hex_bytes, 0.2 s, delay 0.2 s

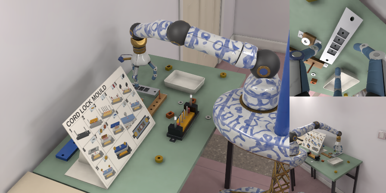R -73 1141 1778, 1 100 -1, 44 0 90, 93, tips 0 -55 147, 47 27 147, -47 27 146. Base. Camera 1209, -3 57 82, 100 5 0

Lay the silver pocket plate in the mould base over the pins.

80880180180180A80058D800800800800800800800800800800800800
